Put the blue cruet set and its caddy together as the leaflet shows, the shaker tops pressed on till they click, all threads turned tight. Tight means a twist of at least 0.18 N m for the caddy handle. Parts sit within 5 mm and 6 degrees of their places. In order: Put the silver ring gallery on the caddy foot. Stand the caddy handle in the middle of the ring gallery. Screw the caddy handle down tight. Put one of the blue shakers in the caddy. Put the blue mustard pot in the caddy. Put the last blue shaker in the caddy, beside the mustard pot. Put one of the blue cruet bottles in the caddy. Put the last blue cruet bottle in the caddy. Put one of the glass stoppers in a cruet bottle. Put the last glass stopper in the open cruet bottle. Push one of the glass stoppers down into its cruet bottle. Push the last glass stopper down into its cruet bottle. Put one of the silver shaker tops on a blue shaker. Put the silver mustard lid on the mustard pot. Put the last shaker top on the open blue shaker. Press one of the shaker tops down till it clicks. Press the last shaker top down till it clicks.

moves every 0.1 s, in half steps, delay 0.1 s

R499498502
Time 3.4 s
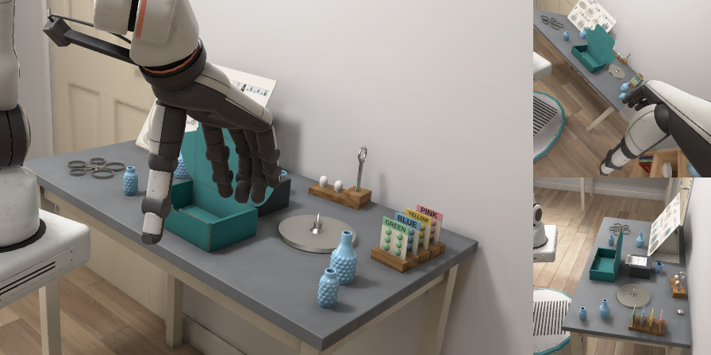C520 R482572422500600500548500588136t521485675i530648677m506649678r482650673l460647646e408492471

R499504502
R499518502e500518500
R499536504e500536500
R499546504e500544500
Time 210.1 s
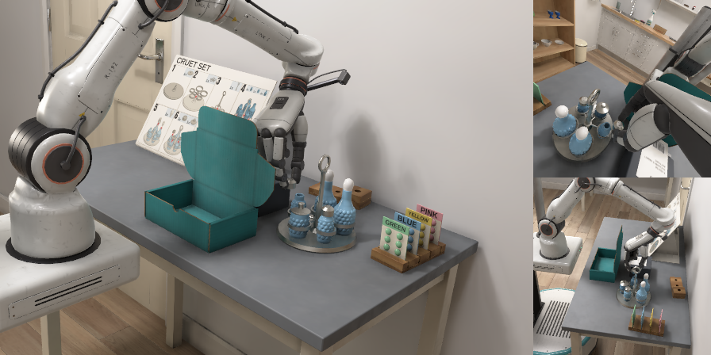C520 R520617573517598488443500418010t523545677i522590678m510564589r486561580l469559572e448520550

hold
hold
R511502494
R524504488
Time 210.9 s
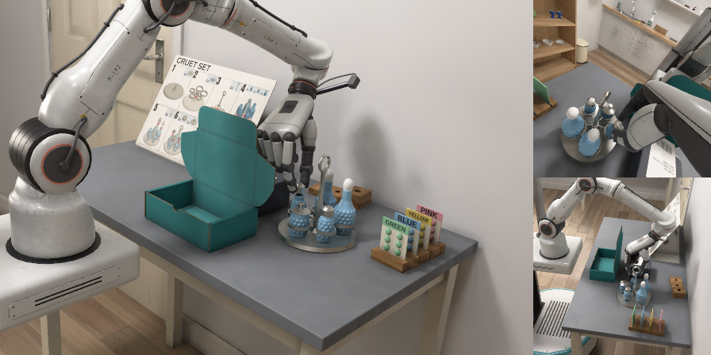C520 R525618571517598488443500418010t522545677i522590678m509563591r486560581l469558574e452522550

R497502497
R497502497
R497502497
R497502497
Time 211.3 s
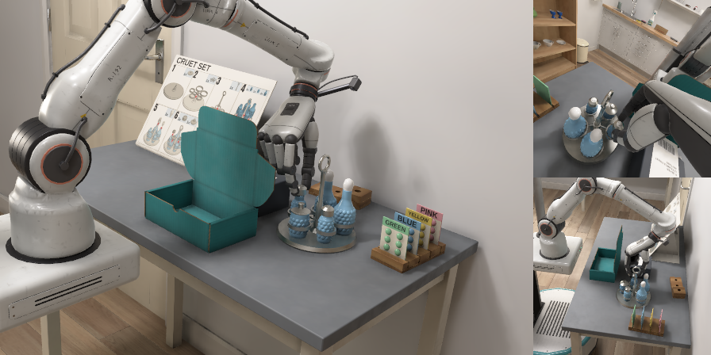C520 R526619570517598488443500418010t522545677i522590678m509563591r486560581l469558574e452522550

R497502497
R497504497
hold
R498504499
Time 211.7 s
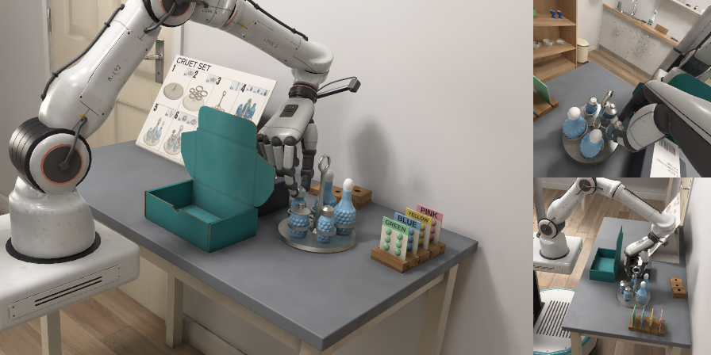C520 R526620570517598488444500417010t522545677i522590678m509563591r486560581l469558574e452522550

R498504499t499504499m500500502r500500501l501500501
R500504500
R500504500t499505499i501492498m500500501
Rt499507499i501491498m500501499r500500498l500501499
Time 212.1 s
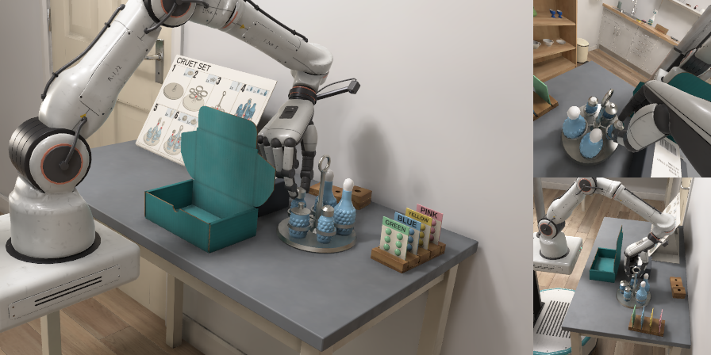C520 R526621570517598488443500418010t522545676i522590678m509563592r486560582l470558575e452522550

Rt500505499i501494499
Rr500500499
R499498497m500500501l501500501
R499500497r499500501
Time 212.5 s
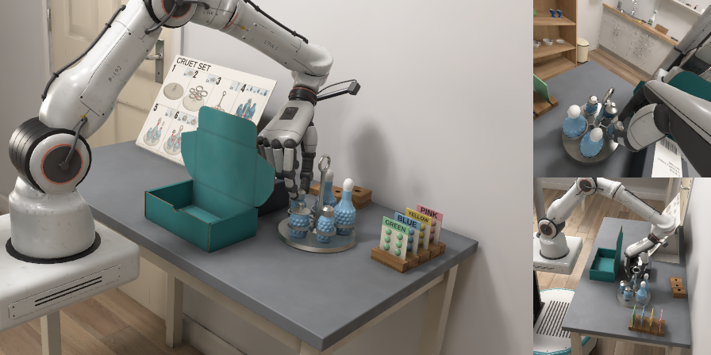C520 R526621570517598488443500418010t521545677i522589678m509563591r486560581l469559574e452522550

R499502497
R498502499
hold
hold
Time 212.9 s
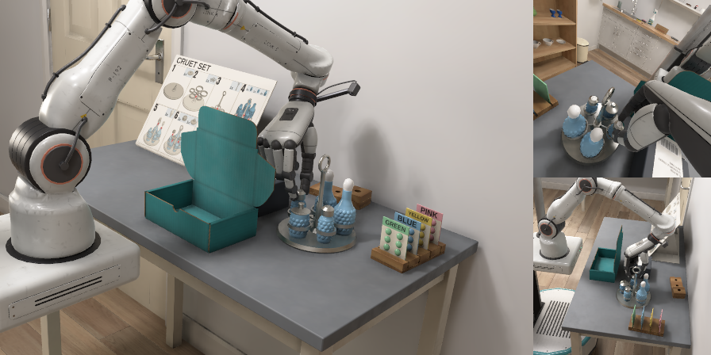C520 R526622570517598488443500418010t521545677i522589678m509563592r485560582l469559575e452522550

hold
Rt501502499i500497499
Rt499500500i500499500l500500501
Rt500499500i500501500l500500501
R499498497t500499500i500502500l501500500
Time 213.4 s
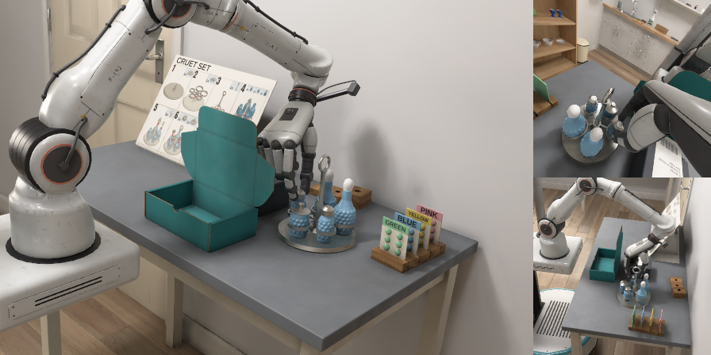C520 R526622570517598488443500418012t521543677i522590678m509563592r485560582l469559575e452522550

Rt500498500i500503500l501500500
Rt500497500i500503500
Rt500494500i499505500m500498504r500498504l501498503
Rm500499507r501497505l501497504
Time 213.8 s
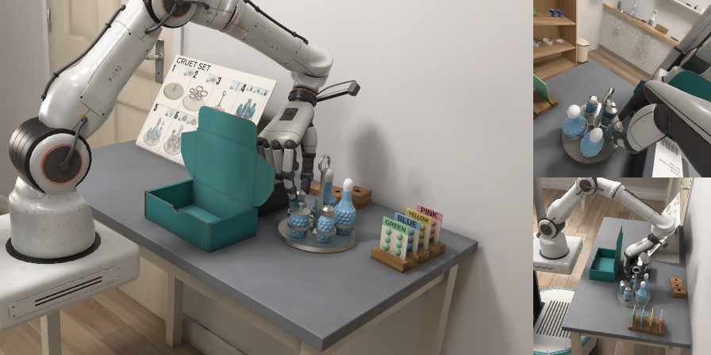C520 R526622570517598488443500418016t521541677i522593678m509563592r485560582l469559575e452522550

Rm500500506r500499503l500499503
Rm500501506r500500503l500500502
Rm500501505r500500503l501500502
Rt501500500m500500503l501500502
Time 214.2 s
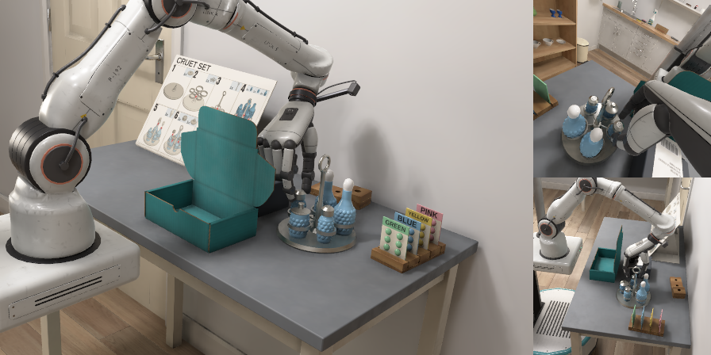C520 R526622570517598488443500418021t521537677i521597678m509562600r486558588l469557579e452522550

R498488499m500500503r500500503l501500502
R498472499i500499500r500500503l500500502
R497454501496494505500m499500503r500500503l500500502
R497444503487480512500l500500502
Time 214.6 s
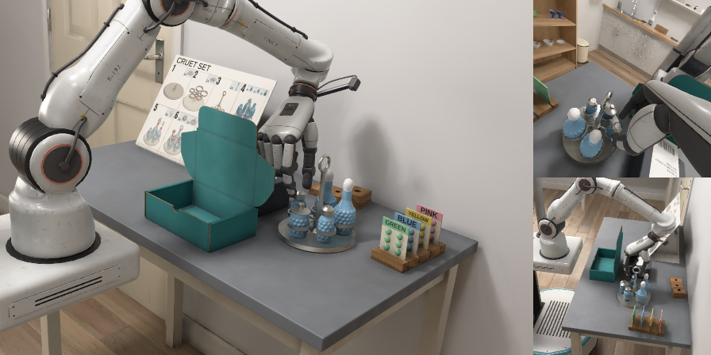C520 R525618570517598488444500417021t521537677i521597678m509562604r486558592l469556582e451522549

R496454505484478513500r500499502
R497478503l501499501
R498496499l501499501
R499500497498500499500
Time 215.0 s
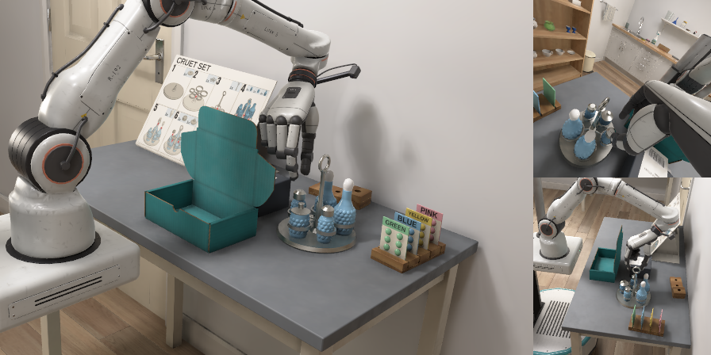C520 R525610570511598482454490412021t521537677i522597678m509562605r486557594l469556584e451522551

hold
hold
Rt506503500i500504500m500500502
Rt539519496i499530499m499503524r500499507l500500502
Rt566547479i502570487m496538563r498510545l500500520
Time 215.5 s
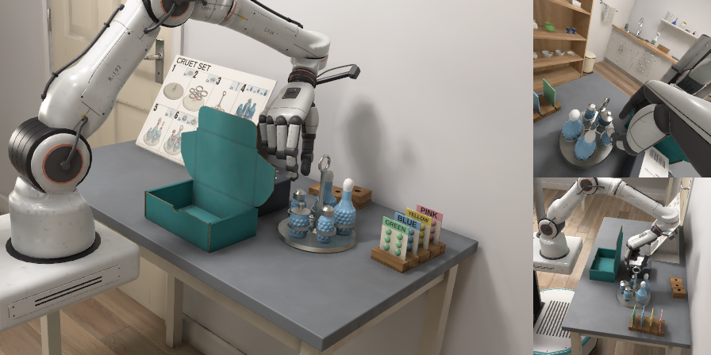C520 R525610570512598482454489412021t523537677i522598678m509562606r486557594l470555584e451522552

Rt563571456i508585470m496612561r491567575l490531557
Rt527581440i514569462m497639517r490631546l473591551
Rt496573442i509534475m502610472r492627499l471607516
Rt479546463i508513488r498571473l480580479
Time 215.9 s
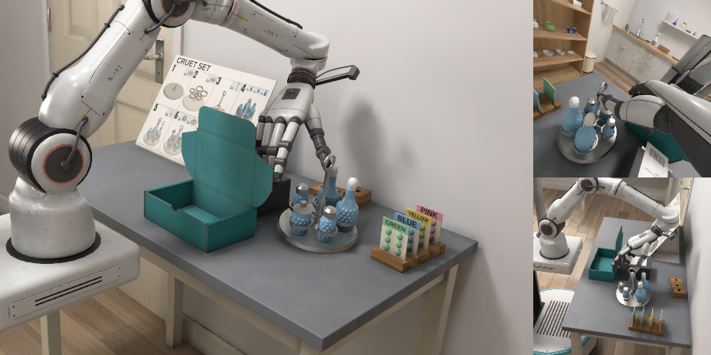C520 R524611571511598482455489412055t601602641i530689651m504669676r478627673l459591645e451523552

Rt488512492i503498503m501513488l495526485
R498500499500500500500t498489510i494468527m499470521r501491506l498506494
Rt493469519i487422541m499400528r503430525l504472517
Rt477452517i490388530m502359481r508374493l517420514
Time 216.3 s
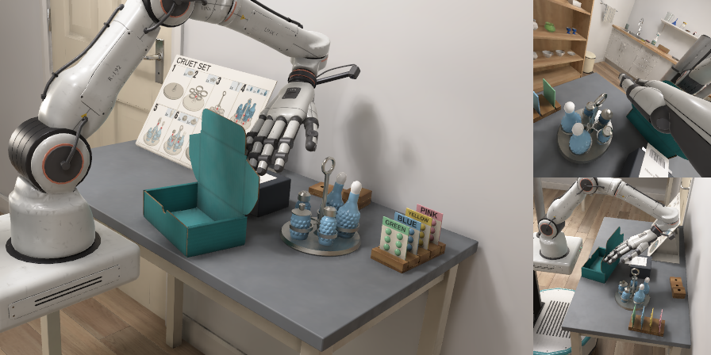C520 R525610570512598482454489412037t584642610i534692651m506708655r476695649l440667628e451522551

Rt459441502i496411509m503391438r508385444l527394472
Rt460449491m504453440r505440426l521424441
Rt474470493i501485497r502487455l514474452
Rt489488495i500496499l504498482
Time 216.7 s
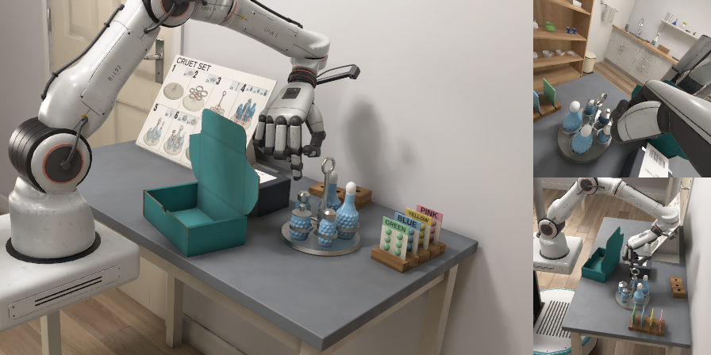C520 R525610570511598482454489412000t544577621i523578680m508563617r485558609l465556607e451522552

Rt494495496i500499500m500500493r500500496l501500493
R498496499499498502500t498496497i500495499l500501494
R492488499494492504500t497498498i501495498m500500496l500501496
R487486499487484510500
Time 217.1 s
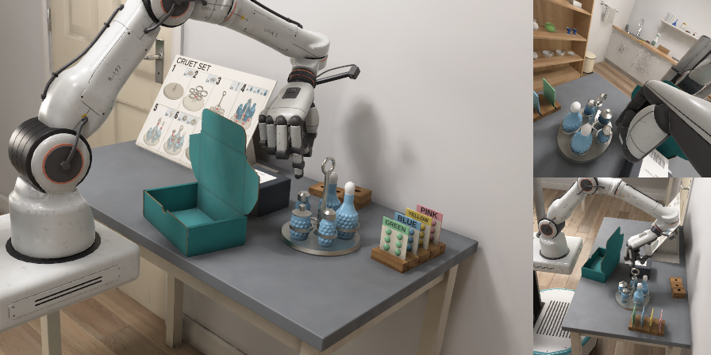C520 R525610570511598481455488412000t531563614i524573678m508562606r486557594l469555586e451522552

R488498504480472518500i500497499
R493516508475464520500i500499500
R497528507480474514500
R499528502490488505500
